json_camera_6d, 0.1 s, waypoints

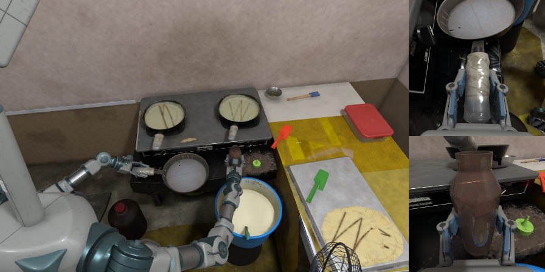R 156 112 1314, 13 -62 77, 99 5 -14, 59. L -308 183 1341, 81 33 48, -5 86 -51, 39. Base. Camera 1133, -6 -67 -74
{"right": {"position": [0.156, 0.112, 1.314], "rotation": [-0.049, -0.780, -0.624, 0.990, 0.047, -0.136], "gripper": 0.059}, "left": {"position": [-0.308, 0.183, 1.341], "rotation": [0.582, -0.389, -0.714, -0.053, 0.858, -0.510], "gripper": 0.039}, "base": [0.000, 0.000, 0.000]}

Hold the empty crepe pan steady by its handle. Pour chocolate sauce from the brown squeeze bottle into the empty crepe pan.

{"right": {"position": [0.157, 0.112, 1.300], "rotation": [-0.043, -0.783, -0.620, 0.992, 0.042, -0.123], "gripper": 0.050}, "left": {"position": [-0.309, 0.182, 1.340], "rotation": [0.582, -0.387, -0.715, -0.053, 0.860, -0.508], "gripper": 0.029}, "base": [0.000, 0.000, 0.000]}
